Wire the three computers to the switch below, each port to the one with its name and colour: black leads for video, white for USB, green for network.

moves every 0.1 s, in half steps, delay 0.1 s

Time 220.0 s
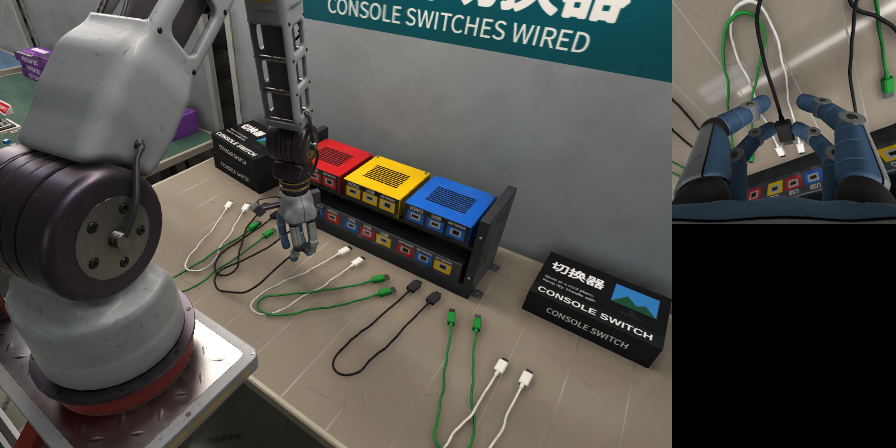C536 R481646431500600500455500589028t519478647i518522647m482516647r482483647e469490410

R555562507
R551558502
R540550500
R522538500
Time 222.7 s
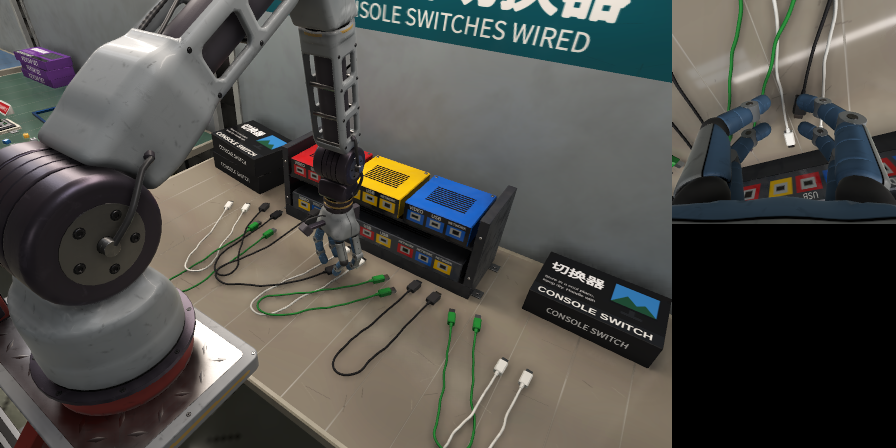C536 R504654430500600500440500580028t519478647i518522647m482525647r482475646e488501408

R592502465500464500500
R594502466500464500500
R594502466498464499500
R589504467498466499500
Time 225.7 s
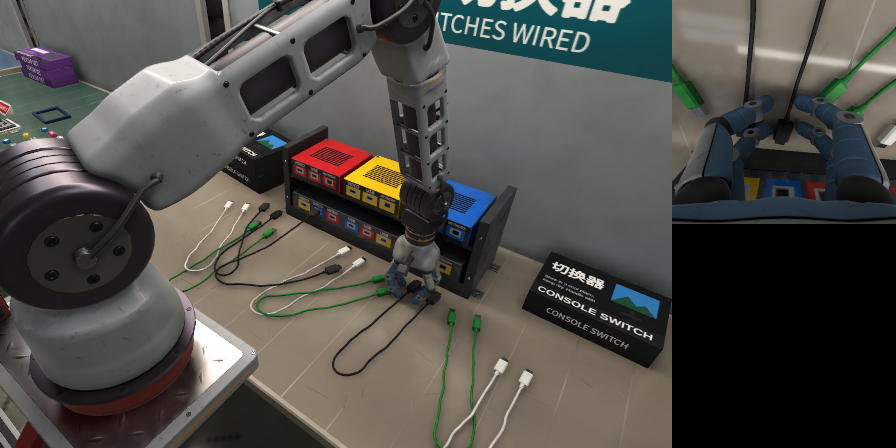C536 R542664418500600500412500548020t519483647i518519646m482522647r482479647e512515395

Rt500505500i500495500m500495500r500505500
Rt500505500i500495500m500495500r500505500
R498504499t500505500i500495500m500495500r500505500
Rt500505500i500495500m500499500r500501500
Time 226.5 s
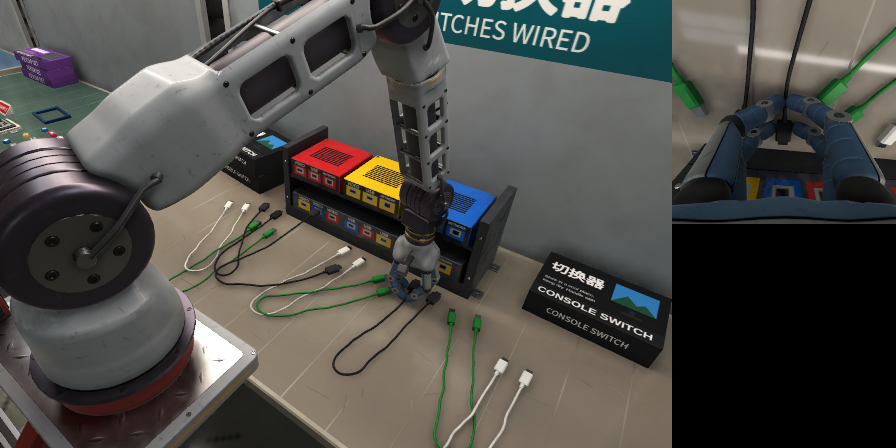C536 R542664418500600500412500548000t519494647i518510647m482517647r482482647e512515395

Ri500493499
Rt500510495i500486494m500488496r500513496
Rt500526483i500464476m500465481r500536481
Rt500537470i500449455m500450462r500550462
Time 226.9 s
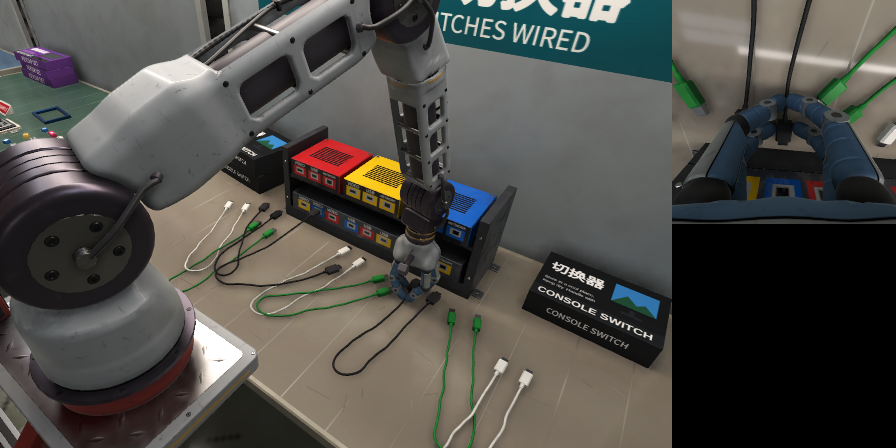C536 R542664418500600500412500548000t518496648i518510648m482517647r482483647e512515395

Rt500541465i500447448m500447455r500553455
hold
Rt500538467i500448450m500448456
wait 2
R496484495
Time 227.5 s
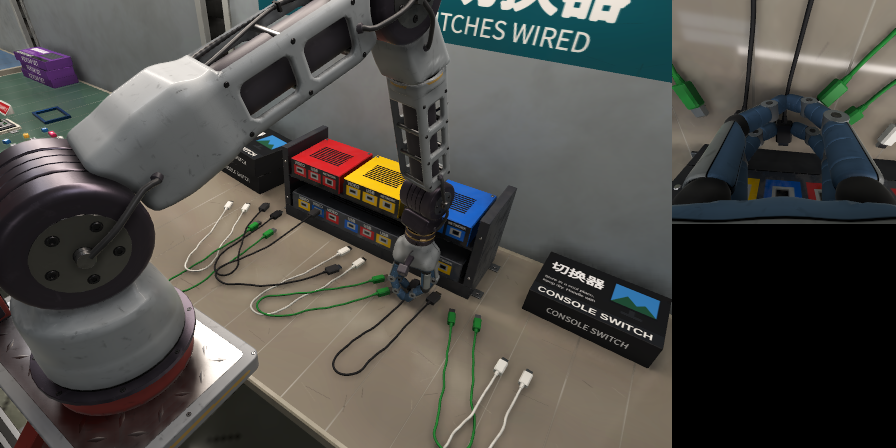C536 R542664418500600500412500548000t518499646i518508646m482514646r482485646e512515395

R489462495
R470444509
R448442528500502500500
R426458547500504500500
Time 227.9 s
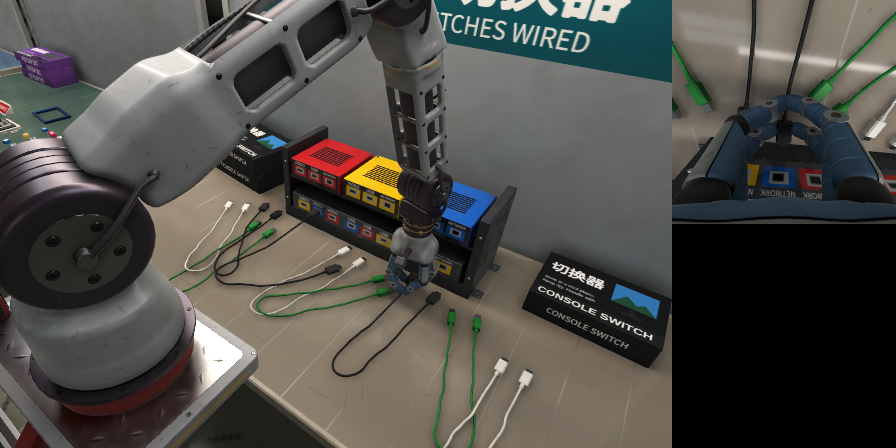C536 R539657418500600500412500548000t518499646i518508647m482514646r482485646e508509394

R416478559501504498500
R412486564500504500500
R414486566500504500500
R413486567
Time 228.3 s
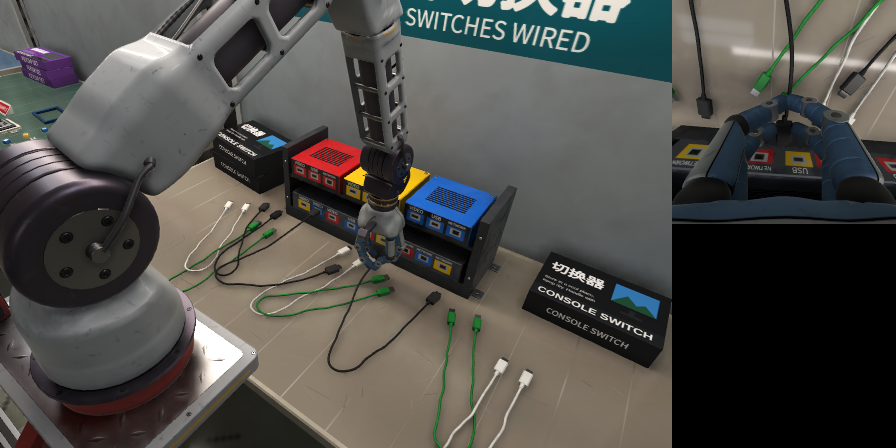C536 R522650430501600500414501551000t518499646i518508647m482514646r482485646e495501402

R411486566502504501500
R414486566502504501500
R414488566500504500500
R421492565501504498500
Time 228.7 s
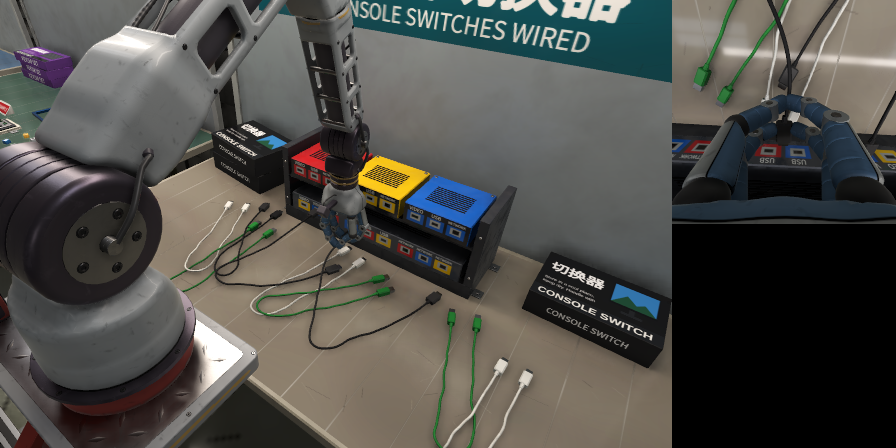C536 R503647445501600500415501553000t518499646i518508647m482514646r482485646e481499411

R434500560
R467516543
R499526528
R508520513
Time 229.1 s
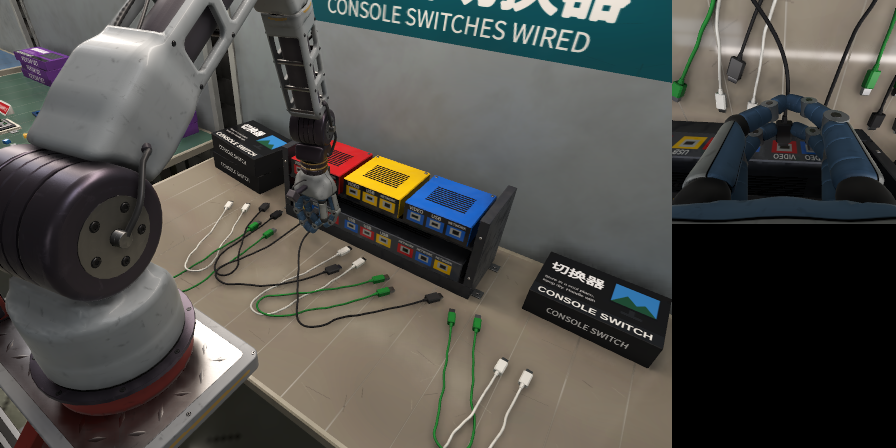C536 R490647456503600501416502555000t518499646i518508647m482514646r482485646e470501417

hold
hold
hold
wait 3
R502502501500502500500
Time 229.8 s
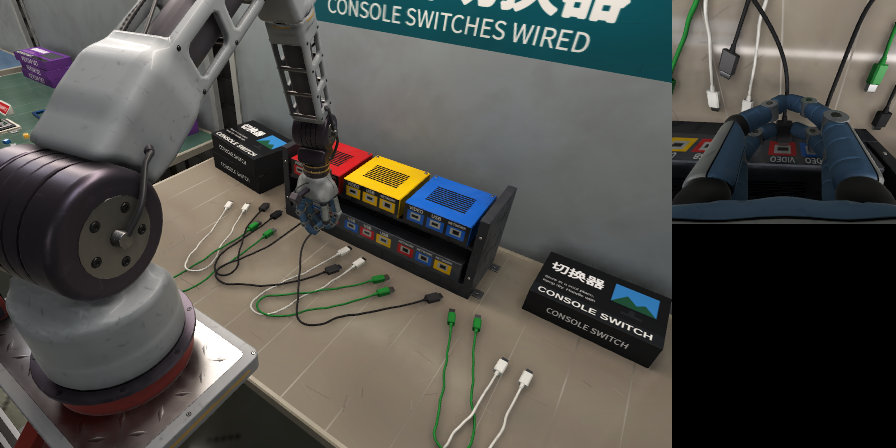C536 R490650459502600501416501555000t518499646i518508647m482514646r482485646e471504419

R502504504
hold
hold
hold
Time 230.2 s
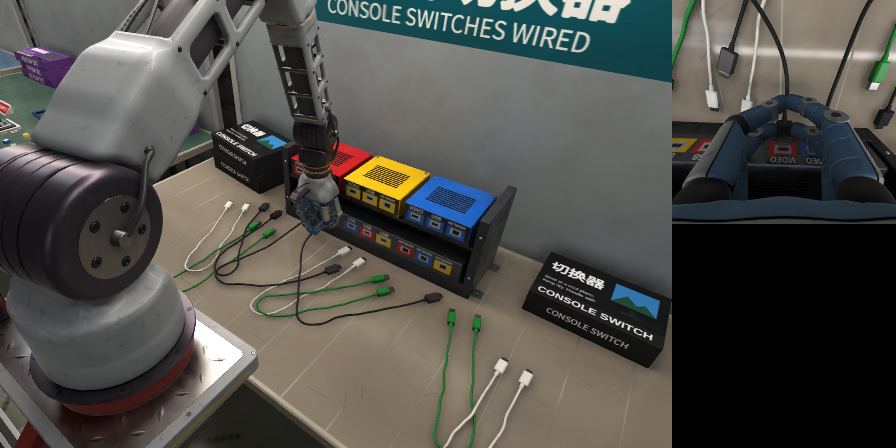C536 R491651459502600501417501555000t518499646i518508647m482514646r482485646e472504419

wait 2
R503500502
R504500505
R504500508
R504500508
R504500505
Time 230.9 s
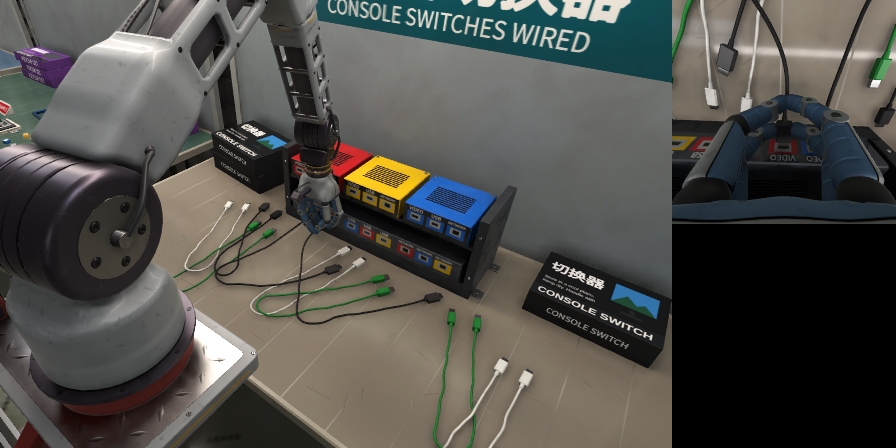C536 R491651460502600501417501555000t518499646i518508646m482514646r482485646e472505419

R504500505
R506500506
R506500506
hold
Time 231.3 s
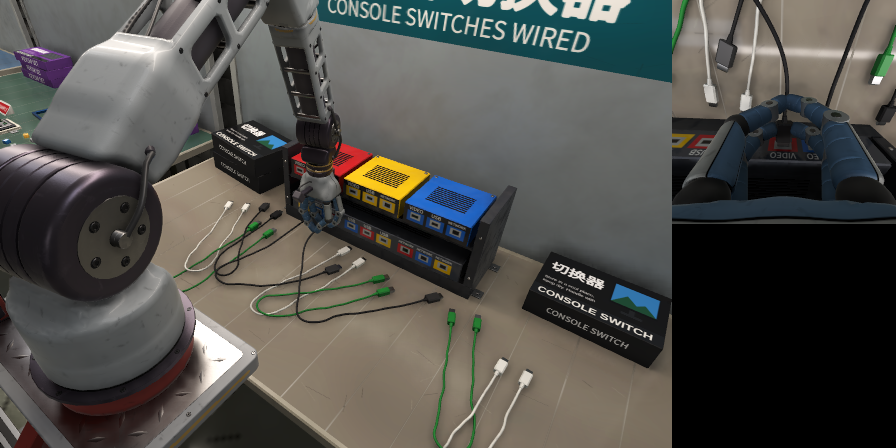C536 R492651461502600501417501555000t518499646i518508647m482515646r482485646e472505419

hold
R503496507
R504496508
R506496509
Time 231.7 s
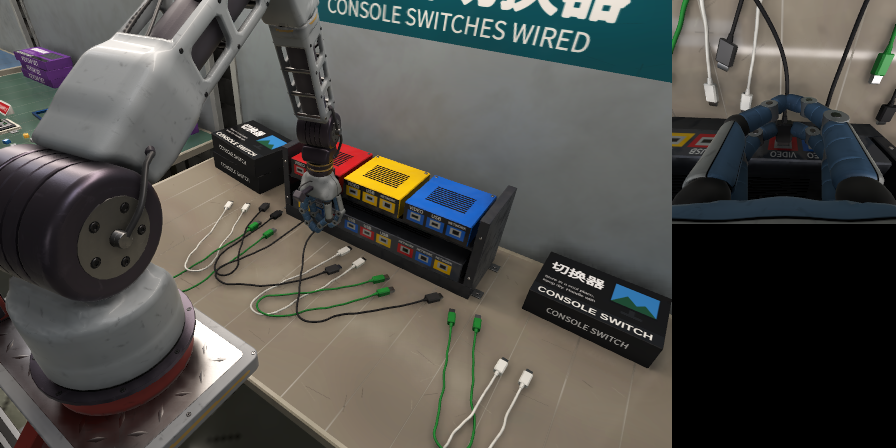C536 R492651461502600500417501555000t518499646i518508646m482514646r482485646e472505419

hold
hold
R508498510
R508498513
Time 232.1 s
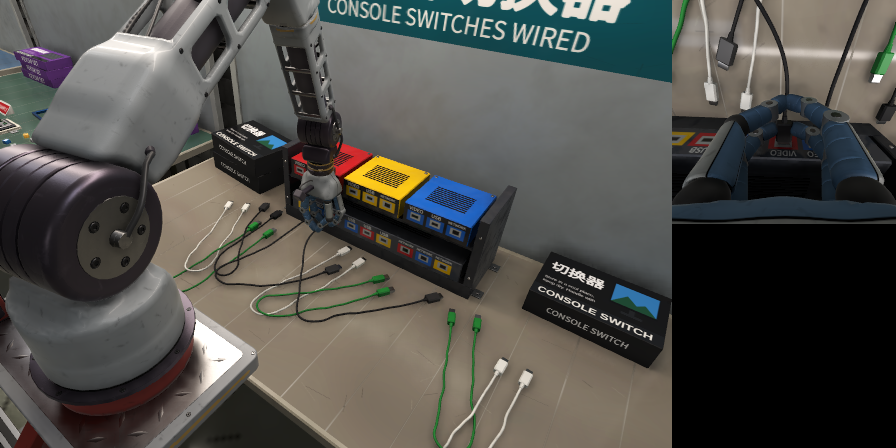C536 R493651461502600500417501555000t518499646i518508646m482515646r482485646e472506419

R509498515
R511496517503500499500
R514496519
R512496515
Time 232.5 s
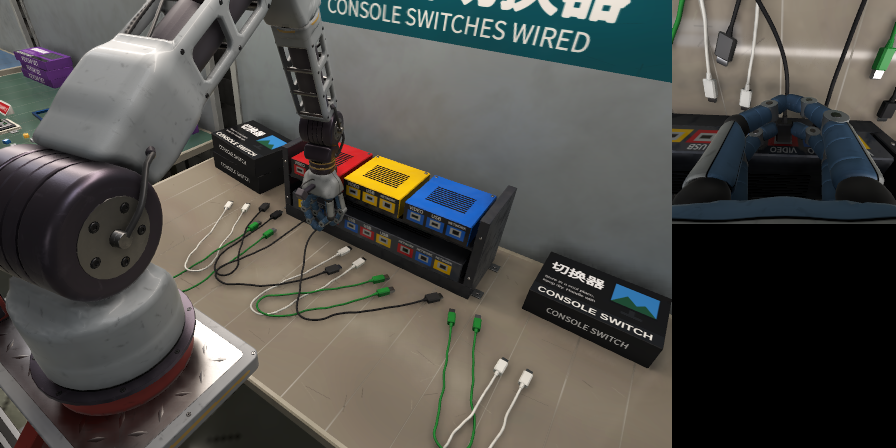C536 R493650463501600500417501555000t518499646i518508646m482515646r482485646e473506420

hold
hold
Rr500552456
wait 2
R504496508t500534472i500451457m500451462r500549462
R499496502t500514488i500471480m500469482r500531482
R500496500t500488499i500502497m500497498r500503498
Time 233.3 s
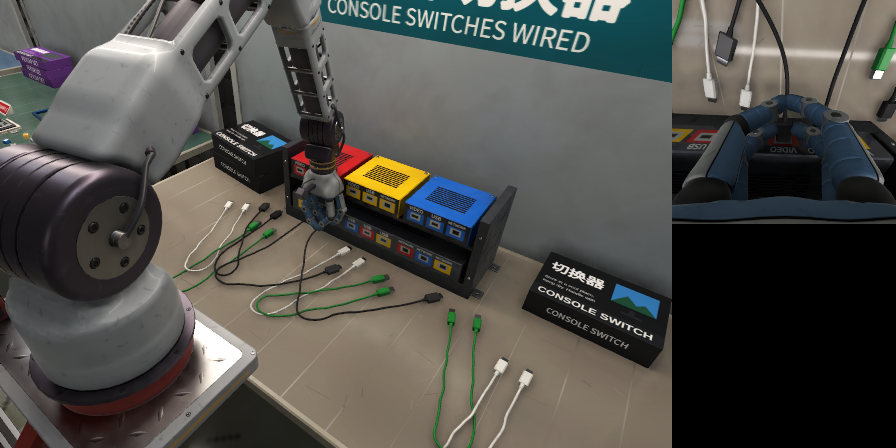C536 R493650462501600500417501555000t518499646i518508647m482515646r482485646e473506420

Rt500479501i500516501m500508501r500492501
R502498501t500478502i500520502m500509501r500492500
Rt500487501i500515502m500508500r500492500
Rt500497500i500505500m500503500r500497500
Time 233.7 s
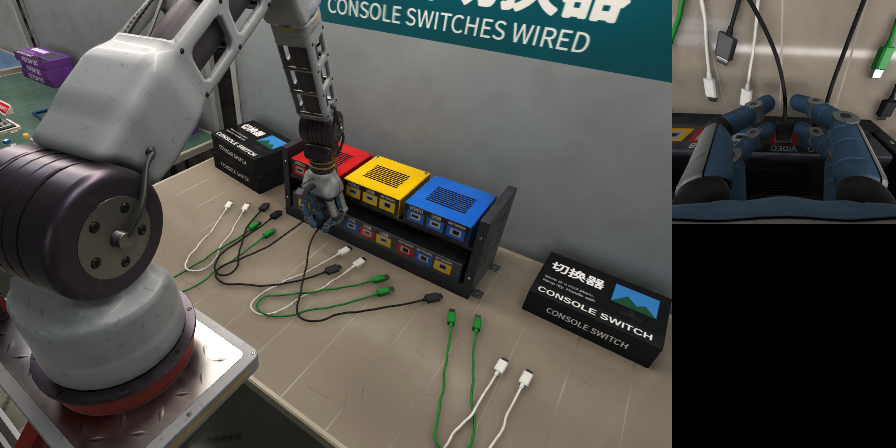C536 R494650463502600501417501555023t518479646i518518646m482521647r482479647e473506419

hold
Rt500502500r500501500
hold
R498498499
R492484490
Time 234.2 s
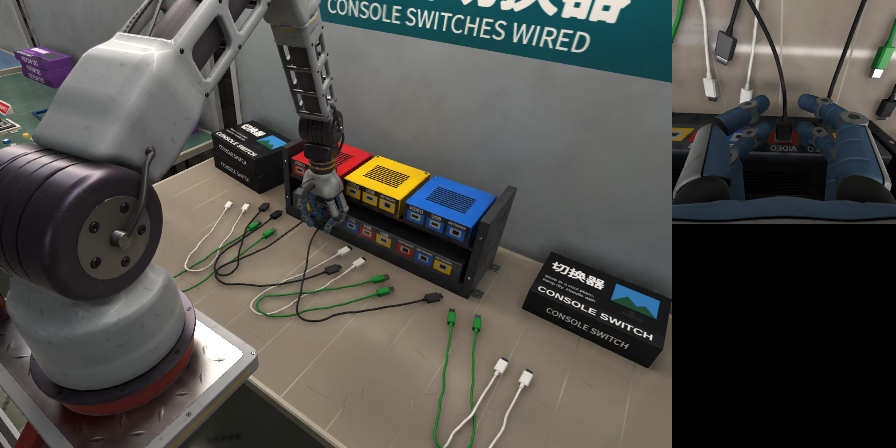C536 R493650463502600501417501555031t518477646i518524646m482523646r482477647e473505419

R482468481
R460460474500496500500
R437462475499492502500
R415486495499488502500
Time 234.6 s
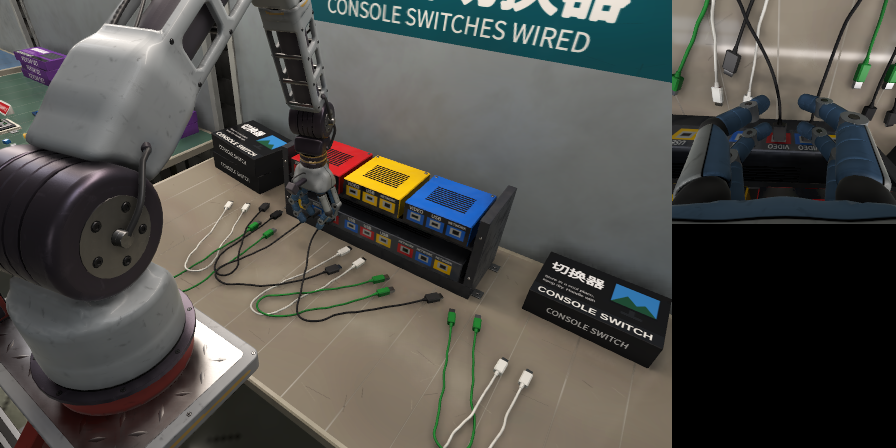C536 R487643458502600501416501554030t518477646i518523646m482524647r482477647e469499416

R402514517499484502500
R397528526499482502500
R399530527499482502500
R415542523499484502500m500499500
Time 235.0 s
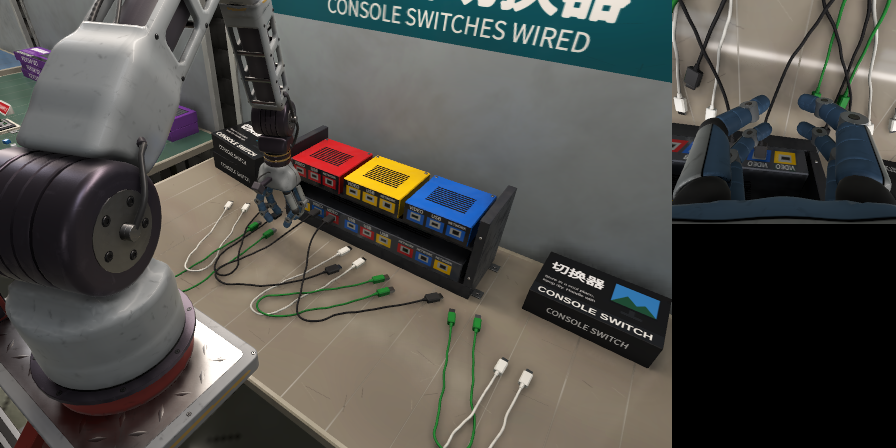C536 R466646462501600501410500543030t518477646i518523646m482524647r482477647e457498420

R437556516499488502500
R466554509
R488544504
R500524500
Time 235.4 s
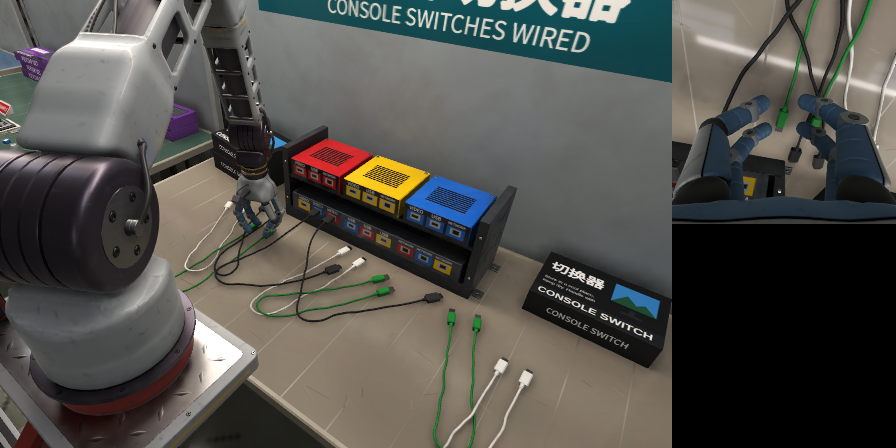C536 R454655465500600500407500537030t518477646i518523646m482523646r482477647e448506427

hold
hold
R502500501
hold
hold
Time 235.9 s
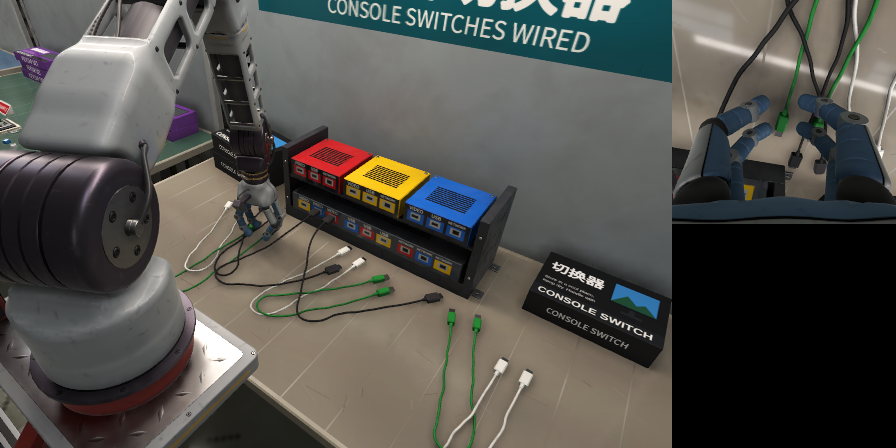C536 R454658465500600500407500537030t518477646i518523646m482523646r482477647e448509428

hold
R500502500500504500500t500503500i500497500m500497500r500503500
R499502502500510500500t500504499i500493498m500493498r500507498
R499502502500518500500t500518493i500474490m500474489r500526489
R499502502500524500500t500500501i500499501m500500501r500501501
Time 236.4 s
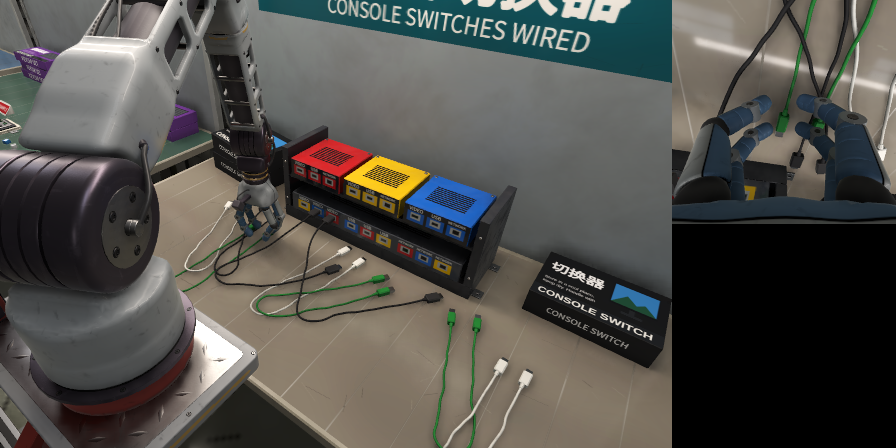C536 R454659465500600500408500540025t518480646i518521646m482520646r482479646e448509428

R498502503500526500500t500495502m500507503r500493503
R496502502500526500500
R497502501500520500500
R500502500500512500500i500502500
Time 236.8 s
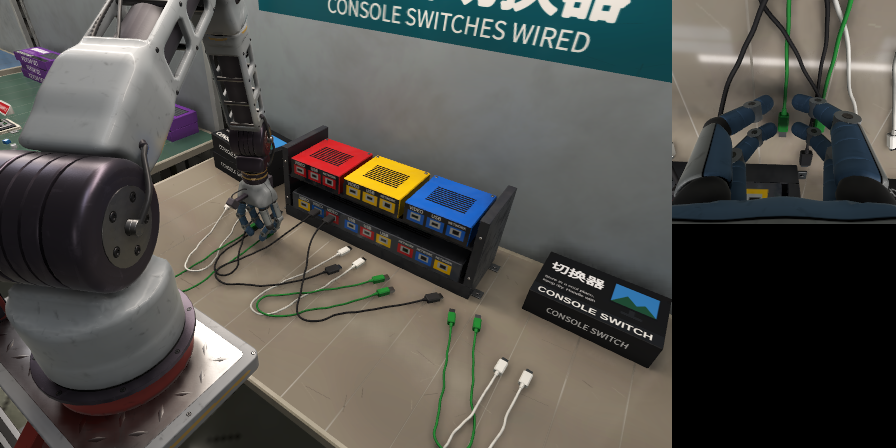C536 R454659465500600500418500557022t518481646i518518646m482518646r482482646e448510429

R500500500500506500500
R500500500
hold
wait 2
R500510500
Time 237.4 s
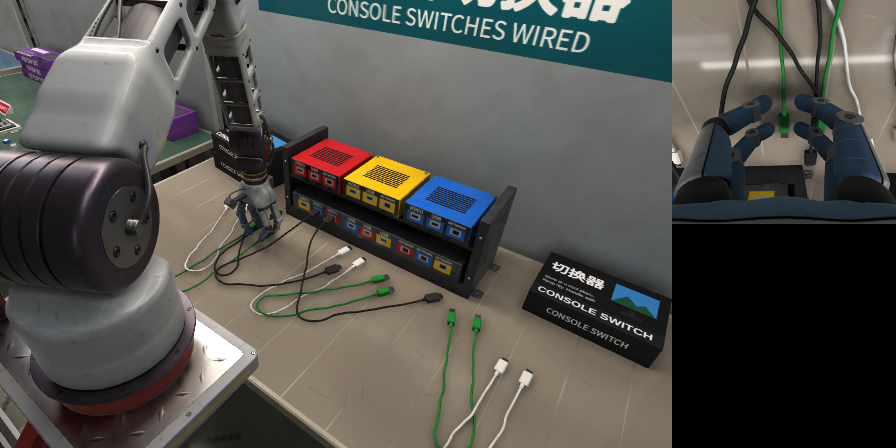C536 R454659465500600500421500561024t518480646i518520647m482519646r482480646e448510429

R500522500
R500526500
R500520500
R500512500
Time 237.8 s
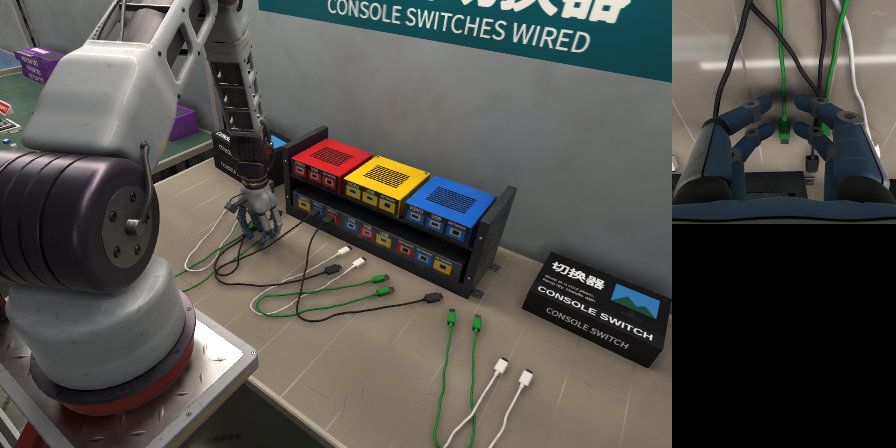C536 R454663465500600500421500561024t518480646i518520647m482519646r482480646e448513430

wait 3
Rm500501500
hold
Ri500501501
hold
Rt500501500i500499500m500499500r500501500
R500504500t500504500i500496500m500496500r500504500
hold
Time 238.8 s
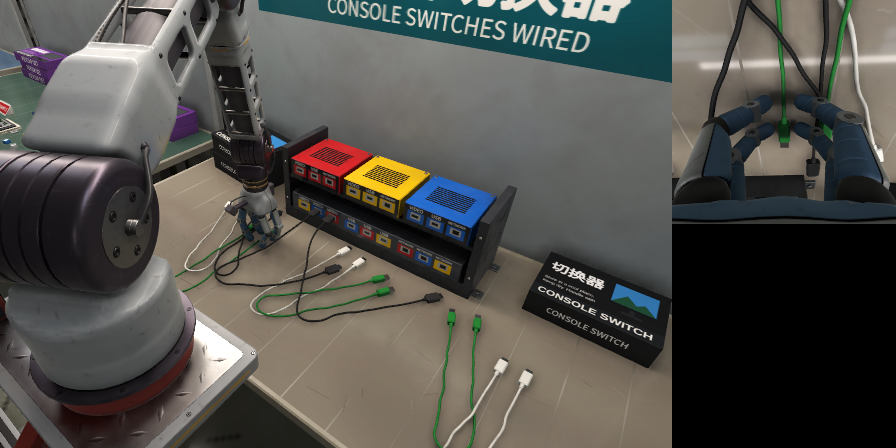C536 R454664465500600500421500561023t518480646i518519646m482520646r482480646e448514431

Rt500504500i500496500m500496500r500504500
Rt500504500i500496500m500496500r500504500
Rt500504500i500496500m500496500r500504500
Rt500504500i500496500m500496500r500504500
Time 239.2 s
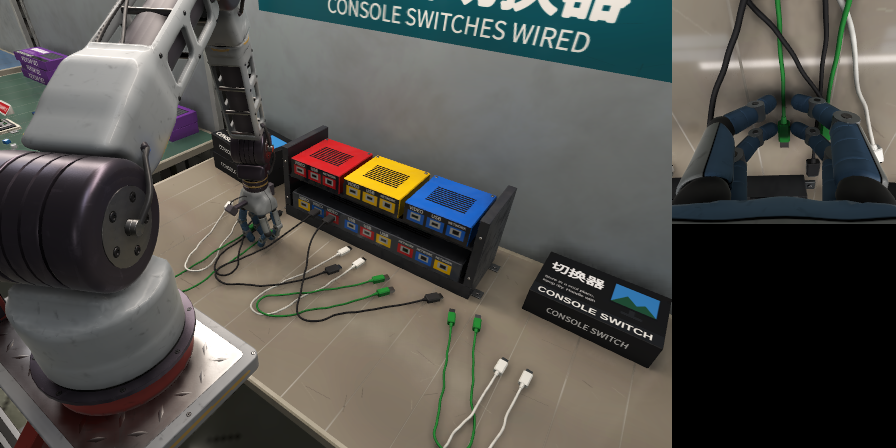C536 R454664465500600500421500561016t518485646i518516646m482515646r482484646e448514431

Rt500504500i500496500m500501500r500499500
Rt500504500i500496500
Rt500504500i500496500
R500504500t500504500i500496500
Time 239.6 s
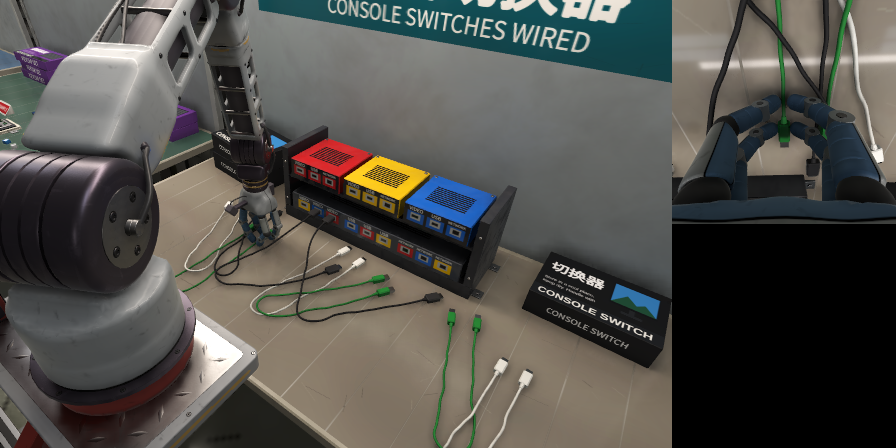C536 R454664465500600500421500561006t518489646i518512646m482515646r482485646e448514431

Rt500504500i500496500
Rt500504500i500496500
Rt500505500i500495500
Rt500505500
Rt500506499i500494499
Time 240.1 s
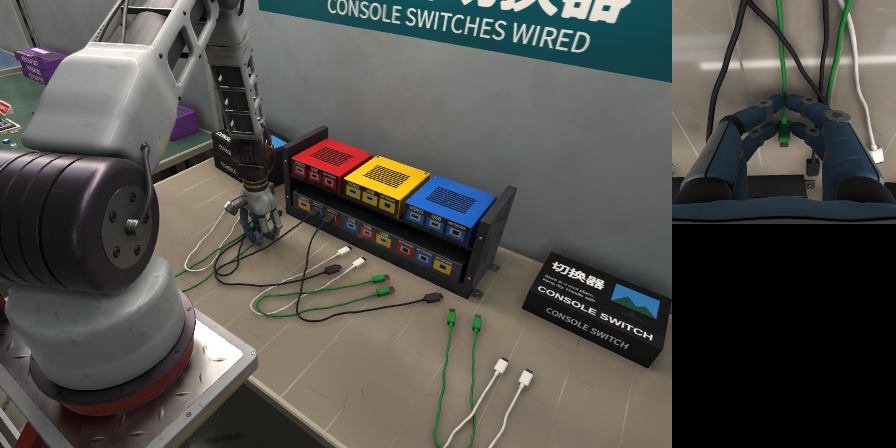C536 R454664465500600500421500561000t518493647i518509647m482515646r482484646e448514431

Rt500507499i500493499
Rt500504498i500496498m500499500
Rt500519489i500474485m500477489r500523489
Rt500533476i500455465m500458472r500542472
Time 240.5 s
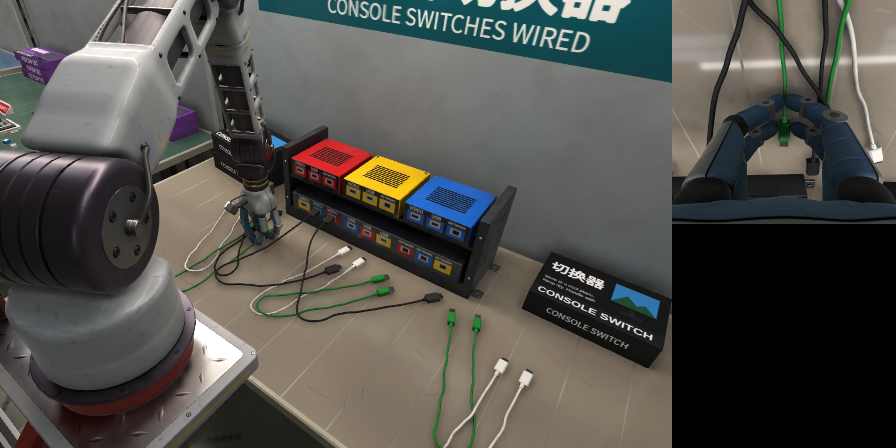C536 R454664465500600500421500561000t518494648i518508648m482515646r482484646e448514430

Rt500541466i500447448m500450457r500551457
Rr500549458
Ri500450451r500549459
hold
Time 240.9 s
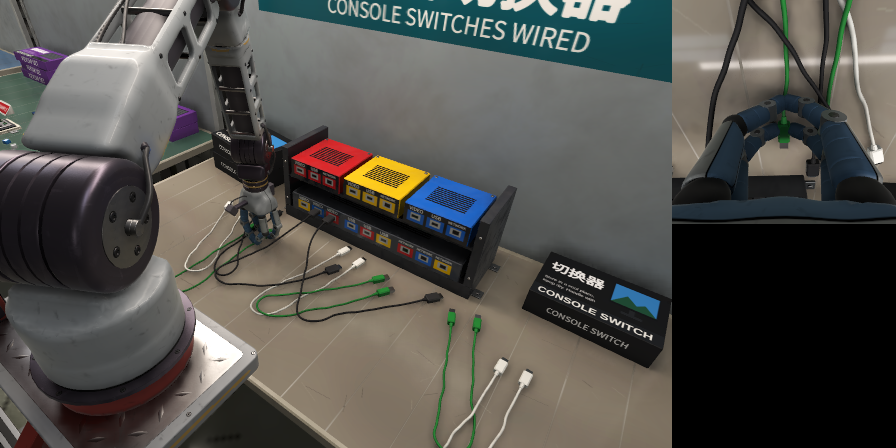C536 R454664465500600500421500561000t518497646i518505646m482511645r482488645e448514431

R507496507
R518486517
R528476523
R530470527
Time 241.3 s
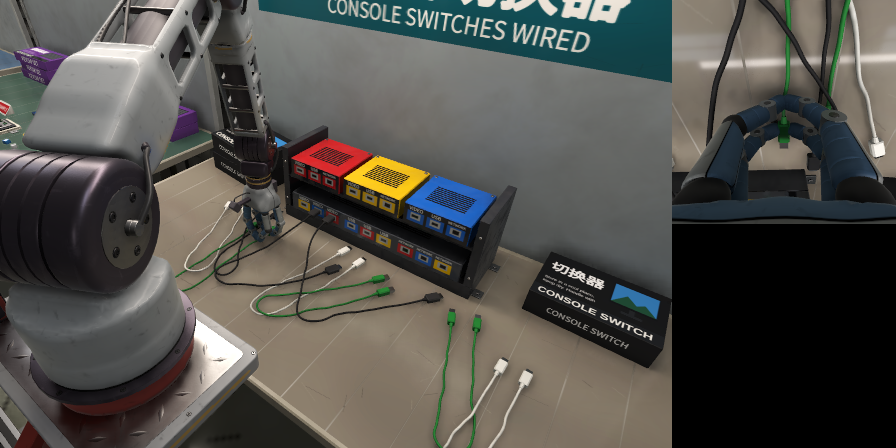C536 R456663467500600500421500561000t518497646i518505646m482511645r482488645e449514430

R525456524
R521440519
R527424503
R533418486500498500500
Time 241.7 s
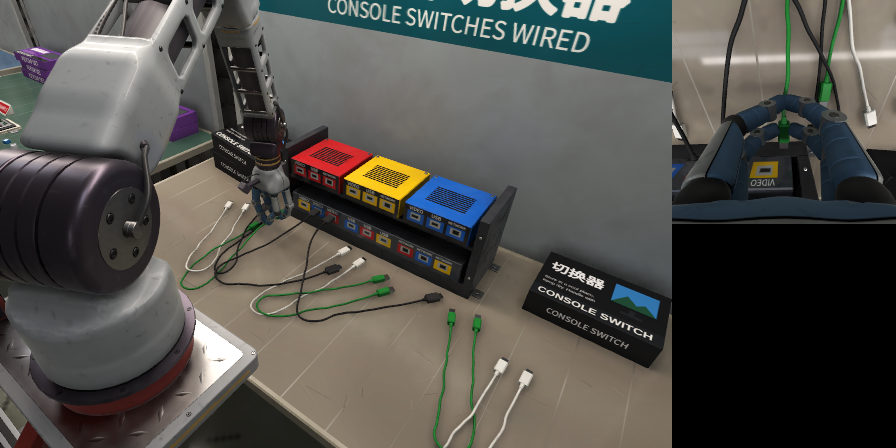C536 R461653472500600500421500561000t518497646i518505646m482511645r482488645e452508427

R545418472501496498500
R557426464499496497500
R565432459498496499500
R567434460498494499500
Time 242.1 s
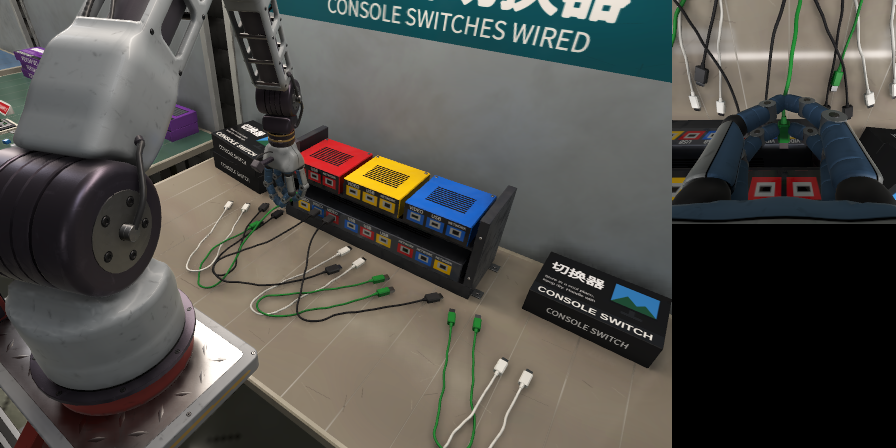C536 R473634466501600501419501559000t519497646i518505646m482511645r482488645e457494417

R564440465499494497500
R559452472499496497500
R544482488
R526512505
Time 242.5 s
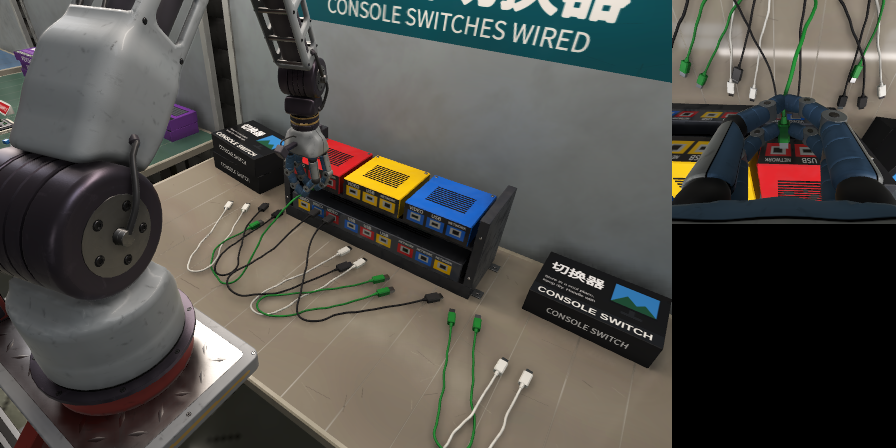C536 R486623459502600501417501556000t519497646i518505646m482511645r482488645e463484407

R510520511
hold
hold
hold
hold
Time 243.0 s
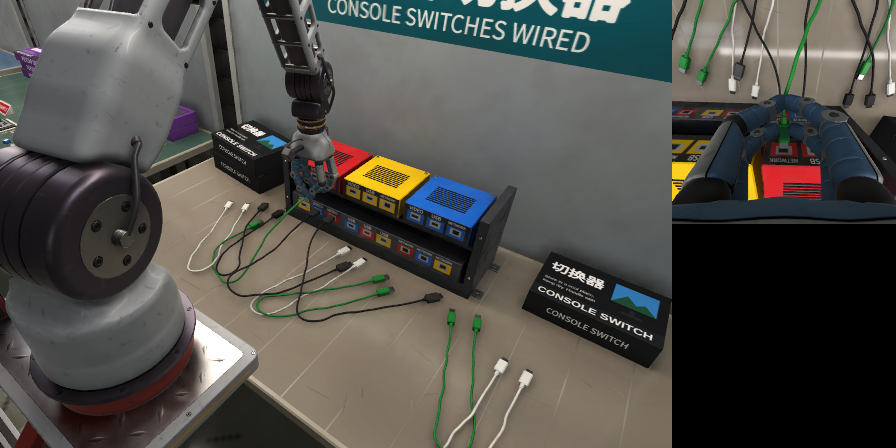C536 R488625460502600500417502556000t519497646i518506646m482511645r482488645e465487408

Ri500449450
hold
R500500500500498500500
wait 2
R501504503500504500500
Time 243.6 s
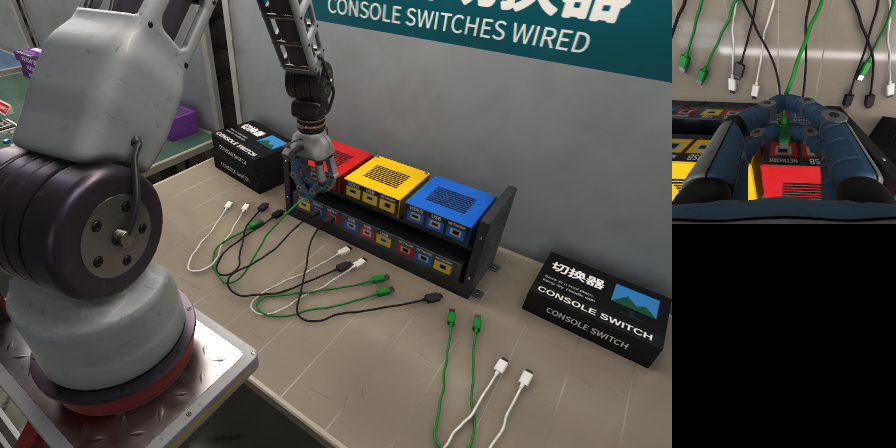C536 R488625460502600500417502556000t519497646i518506646m482511645r482488645e465487408

R502506504498508499500
R503504507
R504500508
R506500506
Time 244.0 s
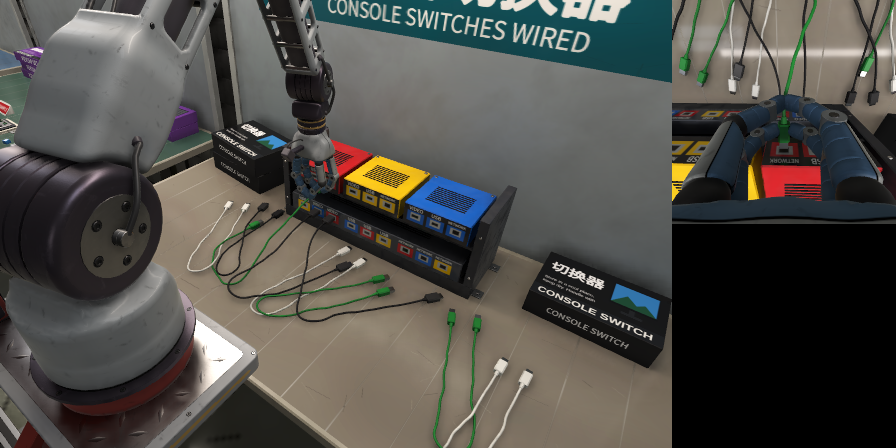C536 R489626461503600500419503559000t518497646i518506646m482511645r482488645e465488409

R504500505
R502500504
R504500505
R504500505
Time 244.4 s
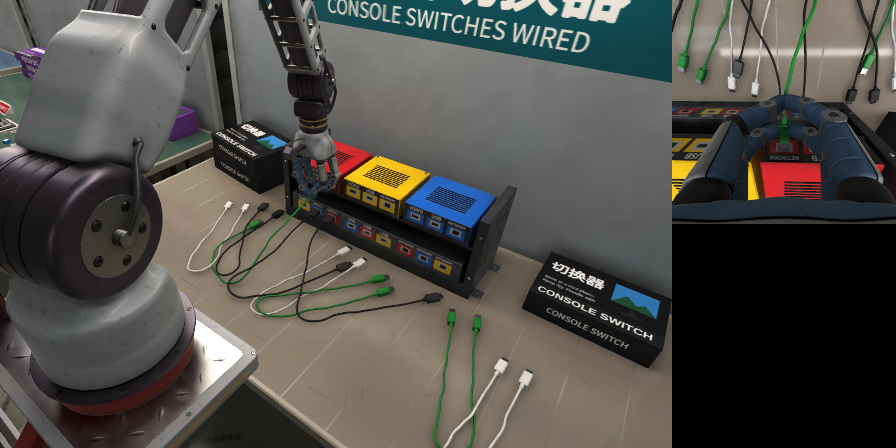C536 R489626462503600499419503559000t518497646i518506646m482511645r482488645e465488410

R504500505
hold
hold
hold
R504498505
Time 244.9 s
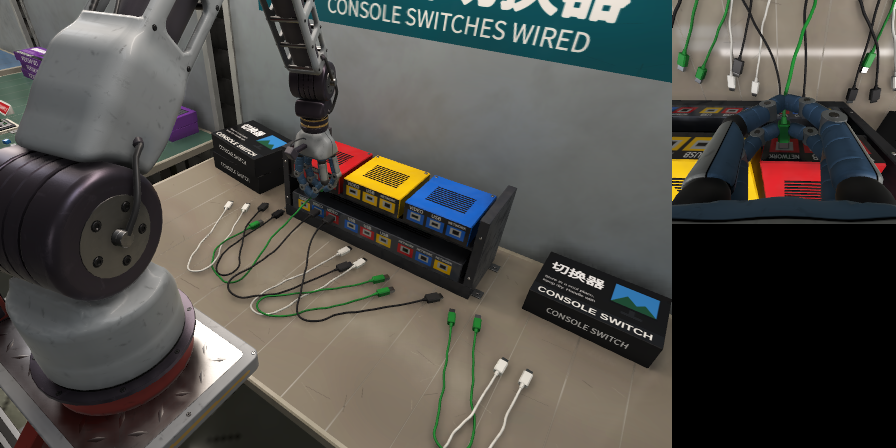C536 R490626462503600499419503559000t518497646i518506646m482511645r482488645e466489410

R506496509
R508496510
R508498510
R507498512503500499500
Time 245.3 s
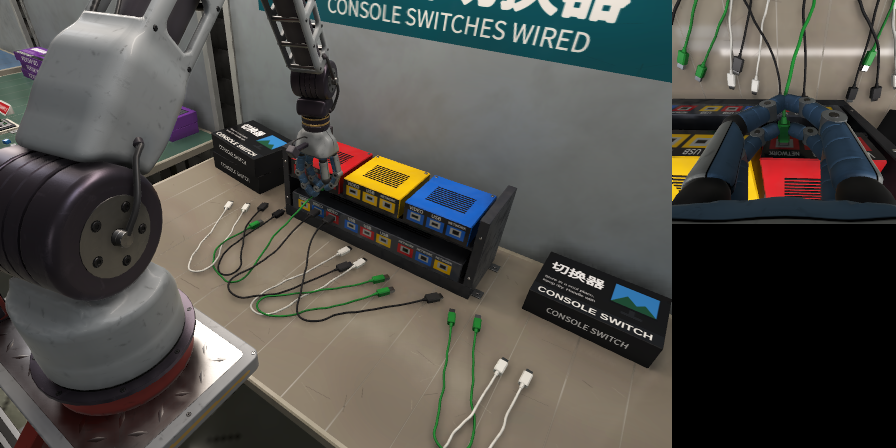C536 R491626463503600499419503558000t518497646i518506646m482511645r482488645e466489410

R508498513
R510498514
R512498515
R514496519
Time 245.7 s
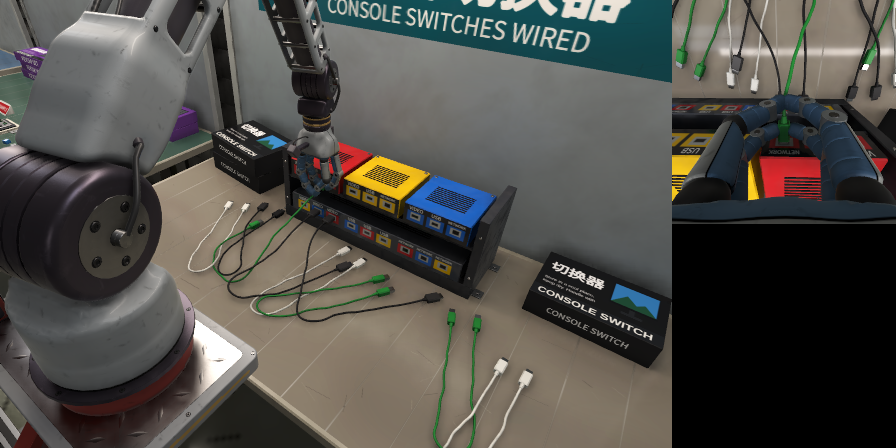C536 R491626464502600499419502559000t518497646i518506646m482511645r482488645e466490410

R512498515
R510498514
hold
hold
R504498508t500535472i500453457m500455464r500546464
